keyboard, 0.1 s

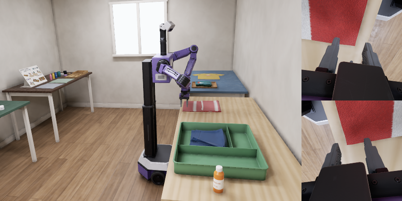R 298 775 2283, -2 100 1, 98 2 -18, 46. L 349 774 2563, -2 100 1, -98 -2 18, 46. Base. Camera 831, -1 30 95, 100 4 0

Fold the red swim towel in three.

R> f7 l1 L> f7 w1 l1
